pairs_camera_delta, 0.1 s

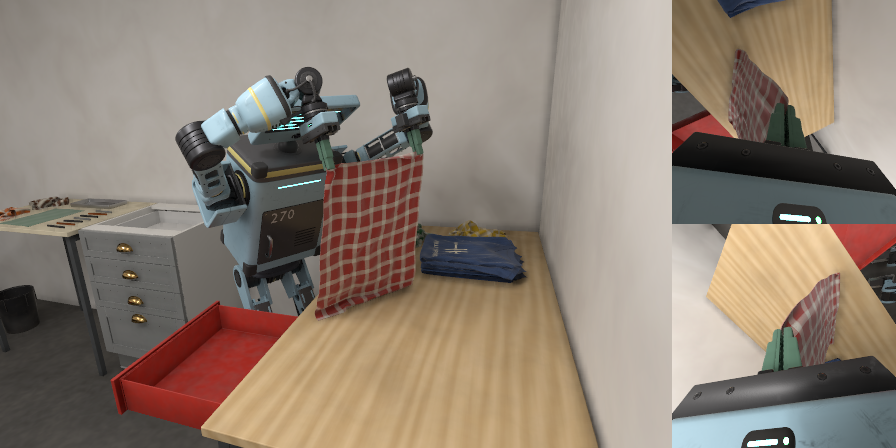R -19 -148 1054, 25 97 2, -55 12 82, 3. L 244 -218 1242, 24 97 2, 56 -12 -82, 3. Base. Camera 1448, -5 -96 -29

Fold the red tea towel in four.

R: position x=+26 y=+29 z=-26 rotation rx=-3.1 ry=+0.7 rz=-1.9 grip=-2 | L: position x=+27 y=+29 z=-25 rotation rx=-3.2 ry=+0.8 rz=-2.1 grip=-2 | base forward=+0 left=+0 turn_left=+0.0
